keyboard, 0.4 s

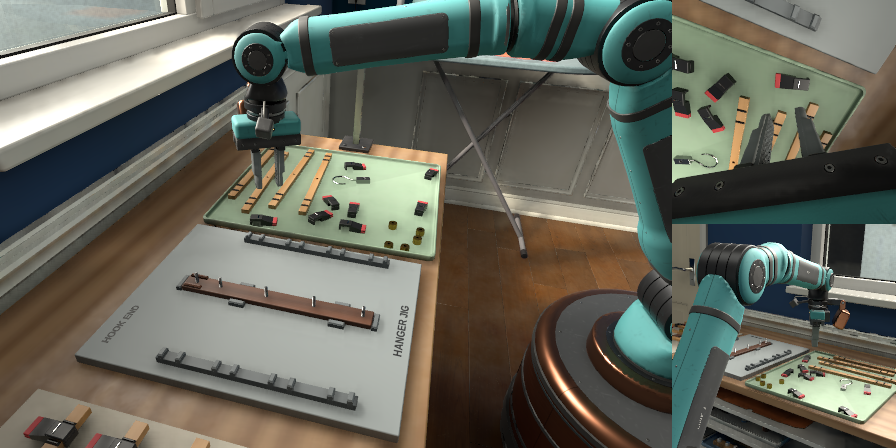R -108 384 729, 0 100 0, -94 0 -33, 27. Base. Camera 467, 2 55 84, 100 -4 0

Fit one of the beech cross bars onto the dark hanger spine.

> a12 f2 w73 e16
